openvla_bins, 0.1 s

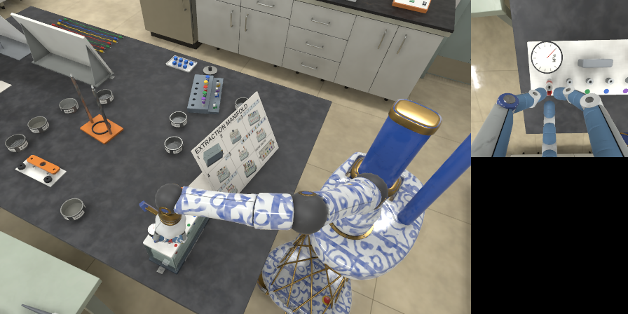R -201 246 975, -16 57 80, 83 -36 43, 13, tips 0 -14 147, 13 8 146, -13 7 147. Base. Camera 1924, 4 -63 -78

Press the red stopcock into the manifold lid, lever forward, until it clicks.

126 127 128 126 132 125 8 128 129 128 127 127 128 129 128 128 128 128 128
